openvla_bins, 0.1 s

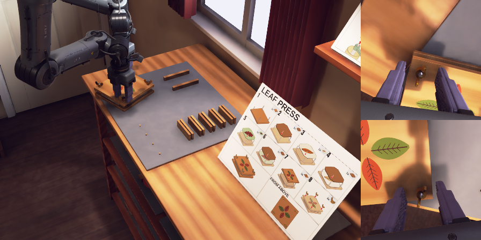R -216 -91 1572, -1 76 64, 81 38 -44, 46. L -233 -215 1716, 0 76 65, 81 38 -44, 46. Base. Camera 1024, 1 -76 -65

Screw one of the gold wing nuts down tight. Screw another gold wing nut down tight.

128 127 128 128 96 99 124 128 128 128 128 95 100 125 128 128 128
